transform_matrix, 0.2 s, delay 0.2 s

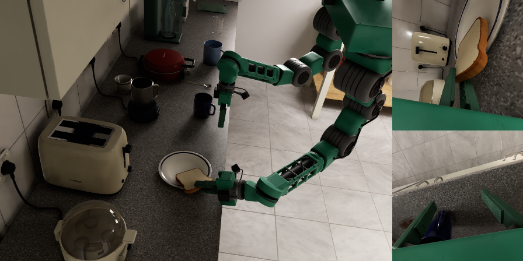R 399 55 973, 0 0 -100, 0 100 0, 104. L 464 438 946, 95 -18 -27, -27 6 -96, 11. Base. Camera 433 1277 1841, 4 -79 -62, -99 -12 8
right matrix: -1.000 0.000 0.000 0.399 0.000 1.000 0.000 0.055 0.000 0.000 -1.000 0.973; gripper: 0.104
left matrix: -0.184 -0.268 0.946 0.464 -0.983 0.057 -0.175 0.438 -0.007 -0.962 -0.274 0.946; gripper: 0.011
base: 0.000 0.000 0.000

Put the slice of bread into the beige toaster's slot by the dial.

left gripper: 0.008
